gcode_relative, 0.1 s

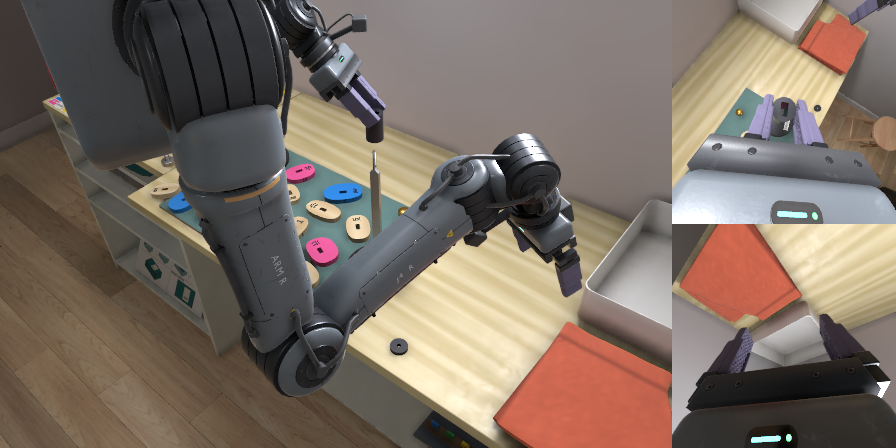R 469 -215 286, 34 0 -94, 0 100 0, 94. L 353 151 384, 50 -43 -75, -66 -75 0, 31. Base. Camera -22 -716 948, 24 72 -65, 93 -37 -7

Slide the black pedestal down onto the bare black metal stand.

T2 G91 G1 X-3.6 Y-5.4 Z-1.6 A-0.1 B-0.1 C-1.7 S0.0
